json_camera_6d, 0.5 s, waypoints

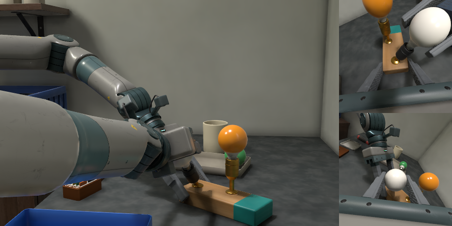R 23 83 821, 31 12 94, 91 -32 -25, 58. L 56 170 882, 55 75 -36, -66 13 -74, 72. Camera 345, -1 -98 -17
{"right": {"position": [0.023, 0.083, 0.821], "rotation": [-0.276, -0.938, 0.208, 0.911, -0.324, -0.254], "gripper": 0.058}, "left": {"position": [0.056, 0.170, 0.882], "rotation": [0.503, -0.650, -0.570, -0.663, 0.133, -0.737], "gripper": 0.072}}

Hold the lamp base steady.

{"right": {"position": [0.026, 0.087, 0.820], "rotation": [0.048, -0.919, 0.390, 0.880, -0.146, -0.452], "gripper": 0.049}, "left": {"position": [0.056, 0.171, 0.881], "rotation": [0.505, -0.647, -0.571, -0.662, 0.134, -0.737], "gripper": 0.058}}
